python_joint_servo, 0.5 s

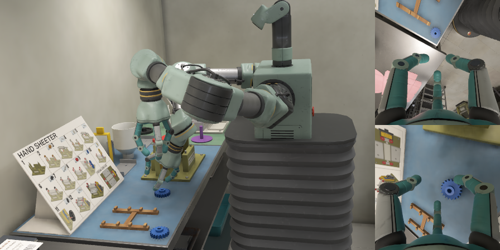R joints 97 -9 -116 103 -146 99 103, 464 78 58, 51 -13 -85, -82 22 -53, 74, tips 0 -45 147, 39 23 146, -39 22 147. L joints 140 70 -120 123 -107 118 -110, 350 360 270, 0 0 -100, -50 -87 0, 39, tips 0 28 146, 24 -14 146, -24 -14 147. Torso joints 388. Base. Camera -51 1418 669, 27 -92 -28, -96 -26 -7
right.servo_j([1.692, -0.156, -2.031, 1.799, -2.540, 1.722, 1.800])
right.gripper.move(0.074)
right.move_thumb(0.000, -0.045, 0.147)
right.move_index(0.039, 0.023, 0.146)
right.move_middle(-0.039, 0.022, 0.147)
left.servo_j([2.447, 1.221, -2.097, 2.154, -1.871, 2.063, -1.913])
left.gripper.move(0.039)
left.move_thumb(0.000, 0.028, 0.146)
left.move_index(0.024, -0.014, 0.146)
left.move_middle(-0.024, -0.014, 0.147)
torso.move(0.388)
base.move(0.000, 0.000, 0.000)

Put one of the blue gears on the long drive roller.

right.servo_j([1.637, -0.180, -2.076, 1.776, -2.586, 1.715, 1.833])
right.move_index(0.039, 0.022, 0.147)
left.move_index(0.024, -0.014, 0.147)
